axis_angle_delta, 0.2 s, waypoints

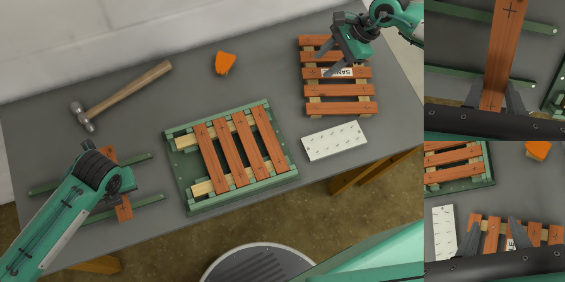R 550 -372 153, 7 49 -87, 99 -14 0, 48. L 491 236 80, -1 0 -100, -13 -99 0, 35. Base. Camera 198 132 1060, 30 -16 -94, -45 -89 0

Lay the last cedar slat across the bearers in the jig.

right position: 0.0 0.0 0.0; rotation: 1.00 -0.09 0.00 0.1
left position: -0.8 -5.4 0.0; rotation: -0.92 -0.07 -0.40 0.2; gripper: 2.5
base: 0.0 0.0 0.0
